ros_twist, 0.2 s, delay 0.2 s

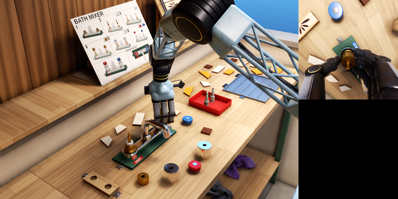R 757 -160 85, 1 0 -100, -78 62 0, 42, tips 0 -33 177, 30 25 177, 0 32 179, -30 25 177. Camera 111 793 820, 52 -70 -49, -81 -59 -2

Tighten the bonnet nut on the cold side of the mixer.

twist: {linear: {x: -0.001, y: -0.002, z: 0.001}, angular: {x: 0.00, y: 0.00, z: 0.40}}
gripper: {position: 0.050}
thumb: {thumb_x: 0.000, thumb_y: 0.005, thumb_z: 0.003}
index: {index_x: 0.000, index_y: 0.004, index_z: 0.005}
middle: {middle_x: 0.000, middle_y: -0.005, middle_z: 0.000}
ring: {ring_x: 0.000, ring_y: 0.000, ring_z: 0.000}
